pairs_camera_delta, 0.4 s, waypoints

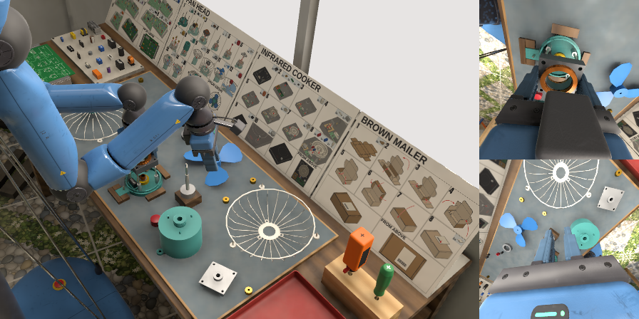R -67 5 1239, 15 65 74, -8 76 -65, 22. L -283 0 1453, -3 72 69, 78 -41 47, 72. Base. Camera 1131, 3 -72 -70

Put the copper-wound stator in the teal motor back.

R: position x=-1 y=+0 z=+1 | L: position x=+0 y=+6 z=+6 rotation rx=+0.0 ry=+0.4 rz=+0.2 grip=-10 | base forward=+0 left=+0 turn_left=+0.0
